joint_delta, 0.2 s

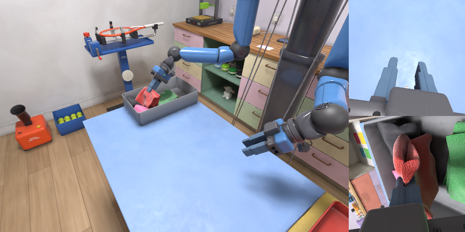R joints 37 -8 102 31 -58 45, 484 -395 106, 72 0 -69, -69 0 -72, 4. L joints 20 -14 114 45 -82 -69, 435 178 148, 48 -57 -67, -77 -64 0, 30. Torso joints 777. Base. Camera 850 402 607, -42 -66 -62, -83 56 -3

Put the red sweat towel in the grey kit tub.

R509492514489477503496 B500500500
